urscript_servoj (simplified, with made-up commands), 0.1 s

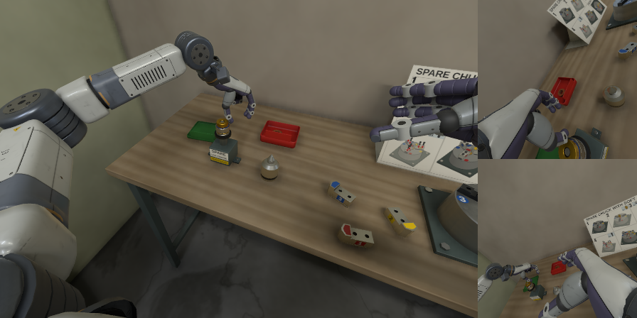R joints 75 42 -33 141 -118 84 -58, 421 -43 1183, 21 89 -42, 98 -22 1, 96, tips 15 -12 123, 21 106 124, 4 106 125, -13 107 122, -28 104 102. L joints 90 55 -77 89 90 -66 -1, 629 267 984, 0 0 -100, -83 56 0, 44, tips 17 -23 124, 24 -81 125, 6 -82 126, -10 -40 66, -21 -39 60. Torso joints 601. Camera 126 34 1319, 67 31 -68, 42 -91 0
right: servoj([1.3108, 0.7373, -0.5806, 2.4687, -2.0631, 1.4701, -1.0082])
right: rq_move(0)
right: set_thumb([0.015, -0.012, 0.123])
right: set_index([0.021, 0.106, 0.124])
right: set_middle([0.004, 0.106, 0.125])
right: set_ring([-0.013, 0.107, 0.122])
right: set_little([-0.028, 0.104, 0.102])
left: servoj([1.5703, 0.9673, -1.3403, 1.5523, 1.5709, -1.1519, -0.0111])
left: rq_move(139)
left: set_thumb([0.017, -0.023, 0.124])
left: set_index([0.024, -0.081, 0.125])
left: set_middle([0.006, -0.082, 0.126])
left: set_ring([-0.010, -0.040, 0.066])
left: set_little([-0.021, -0.039, 0.060])
set_torso([0.601])

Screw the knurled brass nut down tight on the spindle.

right: servoj([1.3131, 0.7352, -0.5821, 2.4691, -2.0639, 1.4724, -1.0064])
left: servoj([1.5657, 0.9981, -1.3376, 1.6145, 1.5606, -1.1504, 0.0264])
left: rq_move(117)
left: set_thumb([0.020, -0.014, 0.125])
left: set_ring([-0.010, -0.040, 0.065])
